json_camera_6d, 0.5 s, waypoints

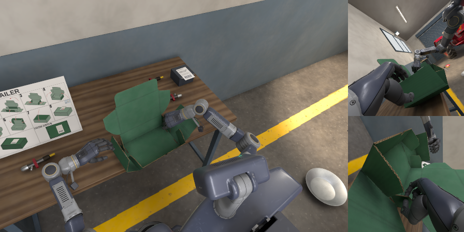R -40 48 1323, -41 18 89, -82 36 -45, 0, tips 18 38 105, 21 51 107, 6 45 62, -10 43 56, -22 41 51. L -297 166 1097, 56 8 82, -56 77 31, 44, tips 15 -17 125, 21 -76 126, 4 -77 125, -13 -77 122, -28 -79 109. Base. Camera 1085, 9 -65 -75
{"right": {"position": [-0.040, 0.048, 1.323], "rotation": [0.406, 0.914, 0.002, -0.817, 0.364, -0.447], "gripper": 0.000, "thumb": [0.018, 0.038, 0.105], "index": [0.021, 0.051, 0.107], "middle": [0.006, 0.045, 0.062], "ring": [-0.010, 0.043, 0.056], "little": [-0.022, 0.041, 0.051]}, "left": {"position": [-0.297, 0.166, 1.097], "rotation": [0.606, 0.636, -0.479, -0.562, 0.768, 0.309], "gripper": 0.044, "thumb": [0.015, -0.017, 0.125], "index": [0.021, -0.076, 0.126], "middle": [0.004, -0.077, 0.125], "ring": [-0.013, -0.077, 0.122], "little": [-0.028, -0.079, 0.109]}, "base": [0.000, 0.000, 0.000]}

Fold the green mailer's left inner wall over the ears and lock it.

{"right": {"position": [-0.040, 0.049, 1.324], "rotation": [0.408, 0.913, 0.000, -0.817, 0.365, -0.447], "gripper": 0.000, "thumb": [0.019, 0.044, 0.103], "index": [0.021, 0.045, 0.103], "middle": [0.006, 0.044, 0.063], "ring": [-0.010, 0.044, 0.055], "little": [-0.021, 0.041, 0.051]}, "left": {"position": [-0.290, 0.176, 1.122], "rotation": [0.592, 0.642, -0.487, -0.504, 0.766, 0.399], "gripper": 0.044, "thumb": [0.015, -0.018, 0.125], "index": [0.021, -0.077, 0.126], "middle": [0.004, -0.076, 0.124], "ring": [-0.013, -0.077, 0.122], "little": [-0.028, -0.079, 0.109]}, "base": [0.000, 0.000, 0.000]}
